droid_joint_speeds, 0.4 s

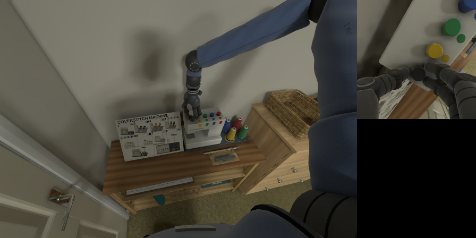R joints 117 35 -134 111 -57 11 -48, 725 -231 275, 0 0 -100, -88 -48 0, 25, tips 0 -25 176, 15 24 178, -15 23 178. Torso joints 819. Base. Camera 137 -23 877, 68 -15 -71, -22 -98 0

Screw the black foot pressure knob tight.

[-0.05, 0.04, 0.09, 0.00, -0.08, -0.02, 0.12, 0.90, 0.000, 0.009, 0.000, 0.000, -0.011, 0.000, 0.000, -0.013, 0.000, -0.002, 0.000, 0.000, 0.000]
